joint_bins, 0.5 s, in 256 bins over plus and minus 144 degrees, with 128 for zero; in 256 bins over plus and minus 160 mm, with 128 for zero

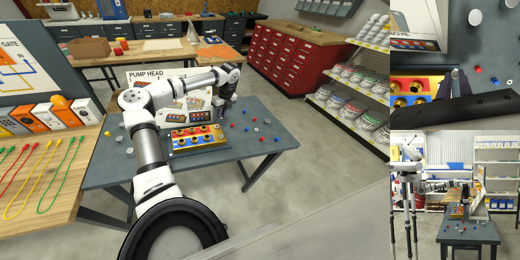R joints -12 101 89 93 80 90 92, 690 -310 88, 2 -1 -100, 13 -99 2, 17. Torso joints 601. Base. Head -18 48. Camera 245 -24 541, 64 -21 -74, -31 -95 0

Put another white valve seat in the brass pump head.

114 128 124 141 126 129 128 30 128 128 128 128 128 128
